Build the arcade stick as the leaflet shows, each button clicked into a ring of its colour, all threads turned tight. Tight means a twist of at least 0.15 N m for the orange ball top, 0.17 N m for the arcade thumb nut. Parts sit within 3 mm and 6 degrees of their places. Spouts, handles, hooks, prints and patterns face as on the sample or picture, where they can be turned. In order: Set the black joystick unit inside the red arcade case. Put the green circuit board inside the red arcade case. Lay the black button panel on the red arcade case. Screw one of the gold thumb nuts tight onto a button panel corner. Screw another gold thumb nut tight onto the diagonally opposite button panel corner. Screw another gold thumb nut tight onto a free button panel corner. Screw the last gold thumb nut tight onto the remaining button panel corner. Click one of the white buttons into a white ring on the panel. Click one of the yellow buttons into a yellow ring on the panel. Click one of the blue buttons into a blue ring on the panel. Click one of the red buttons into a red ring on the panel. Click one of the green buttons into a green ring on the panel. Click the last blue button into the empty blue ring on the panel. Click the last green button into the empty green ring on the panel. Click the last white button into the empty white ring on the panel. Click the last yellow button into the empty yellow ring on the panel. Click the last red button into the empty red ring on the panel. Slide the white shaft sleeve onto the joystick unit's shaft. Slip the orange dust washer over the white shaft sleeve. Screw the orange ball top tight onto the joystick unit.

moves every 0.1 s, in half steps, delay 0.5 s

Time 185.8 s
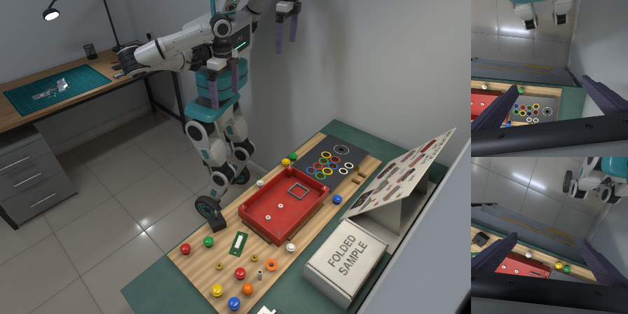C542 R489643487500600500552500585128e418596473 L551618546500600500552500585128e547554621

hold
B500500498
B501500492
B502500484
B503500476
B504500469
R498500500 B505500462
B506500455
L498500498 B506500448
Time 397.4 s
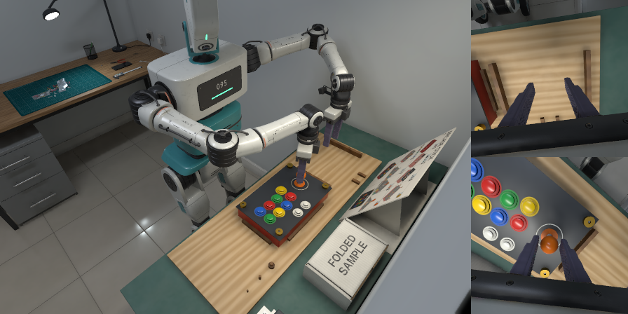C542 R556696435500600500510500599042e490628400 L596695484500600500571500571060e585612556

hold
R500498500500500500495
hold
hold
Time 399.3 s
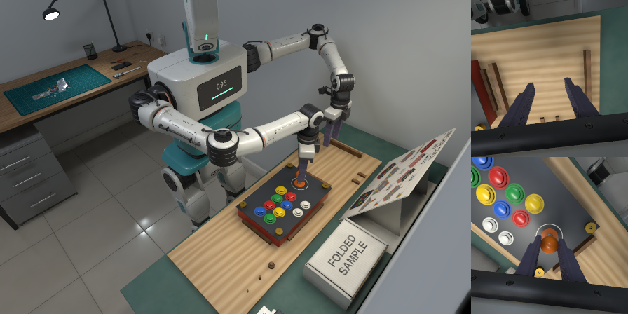C542 R556695435500600500535500594033e490629400 L596695484500600500571500571060e585612556

R498498500500610500500e498512500
R498500500500610500500
R500500500500610500500
R500500500500608500500
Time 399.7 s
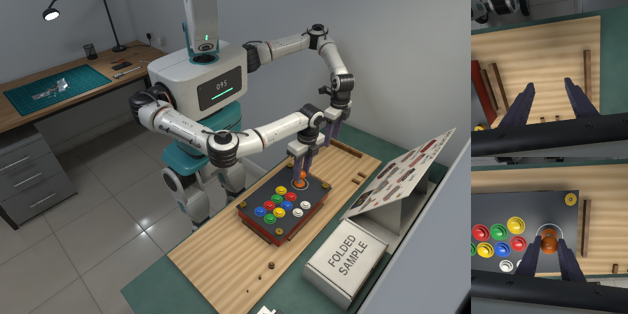C542 R557696435500600500593500537033e490630400 L596695484500600500571500571060e585612556

R500498500500608500500
R500498500500610500500
R500498502500610500500
R500498502500610500500
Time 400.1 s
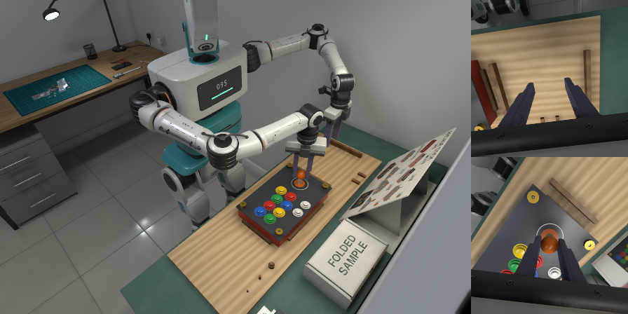C542 R556696435501600500590499456033e489632400 L596695484500600500571500571060e585612556

R500498502500610500500
R500500500502610500500e502514504
R500500500502608500500
R500498502500608500500
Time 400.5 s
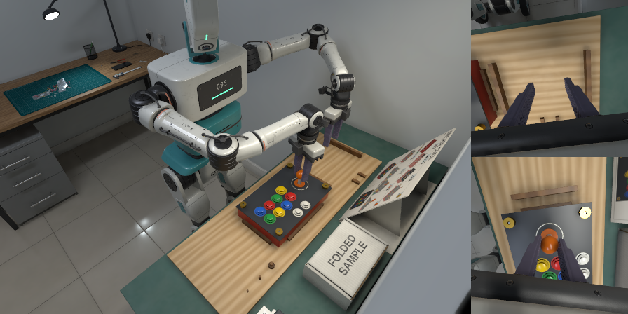C542 R556696435500600499518499402033e490633401 L596695484500600500571500571060e585612556

R500498502500610500500
R500498502500610500500
R500498500500610500500
R500500500500610500500e500518506
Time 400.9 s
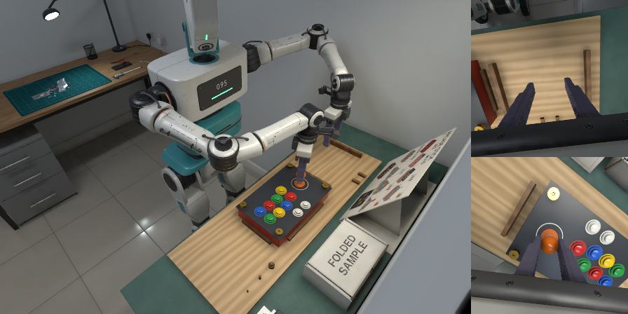C542 R556696435500600500448500415033e490635401 L596695484500600500571500571060e585612556

R500500500500610500500
R500500500500604500510
R500498500500576500509
R498498500500542500500
